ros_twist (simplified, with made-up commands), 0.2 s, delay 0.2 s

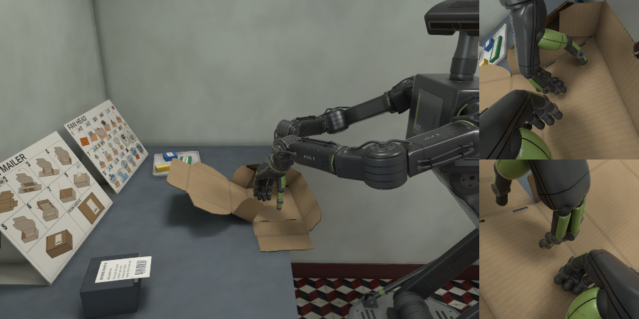R 549 -70 22, -17 1 -98, 85 50 -14, 50, tips 15 14 124, 21 80 126, 4 78 125, -13 80 122, -28 82 109. L 558 48 47, 4 13 -99, -40 91 11, 70, tips 15 -4 125, 21 -89 125, 4 -89 126, -12 -90 121, -27 -92 108. Base. Camera 610 1115 605, 5 -93 -36, -100 -4 -2

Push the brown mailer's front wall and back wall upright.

right_twist: {linear: {x: -0.003, y: -0.002, z: 0.002}, angular: {x: 0.00, y: 0.00, z: 0.00}}
right_gripper: {position: 0.062}
right_thumb: {thumb_x: 0.000, thumb_y: 0.000, thumb_z: 0.000}
right_index: {index_x: 0.000, index_y: 0.000, index_z: 0.000}
right_middle: {middle_x: 0.004, middle_y: 0.007, middle_z: 0.001}
right_ring: {ring_x: 0.000, ring_y: 0.000, ring_z: 0.000}
right_little: {little_x: 0.000, little_y: 0.000, little_z: 0.000}
left_twist: {linear: {x: -0.002, y: -0.004, z: -0.097}, angular: {x: 0.03, y: -0.01, z: -0.06}}
left_gripper: {position: 0.071}
left_thumb: {thumb_x: 0.000, thumb_y: 0.000, thumb_z: 0.000}
left_index: {index_x: 0.000, index_y: 0.000, index_z: 0.000}
left_middle: {middle_x: 0.000, middle_y: 0.000, middle_z: 0.000}
left_ring: {ring_x: 0.000, ring_y: 0.000, ring_z: 0.000}
left_little: {little_x: 0.000, little_y: 0.000, little_z: 0.000}
cmd_vel: {linear: {x: 0.000, y: 0.000}, angular: {z: 0.00}}
